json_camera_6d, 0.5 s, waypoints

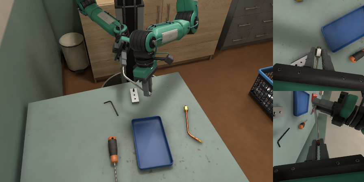R -57 -112 847, 7 80 -60, 37 -58 -73, 7. L 46 1 794, 12 82 55, -47 54 -70, 19. Camera 1505, -1 -68 -73
{"right": {"position": [-0.057, -0.112, 0.847], "rotation": [0.926, 0.171, 0.337, 0.372, -0.578, -0.727], "gripper": 0.007}, "left": {"position": [0.046, 0.001, 0.794], "rotation": [0.876, 0.177, -0.448, -0.468, 0.537, -0.702], "gripper": 0.019}}

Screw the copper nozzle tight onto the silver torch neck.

{"right": {"position": [-0.057, -0.113, 0.847], "rotation": [0.934, 0.154, 0.322, 0.349, -0.583, -0.734], "gripper": 0.022}, "left": {"position": [0.045, 0.001, 0.794], "rotation": [0.876, 0.177, -0.450, -0.469, 0.537, -0.701], "gripper": 0.000}}
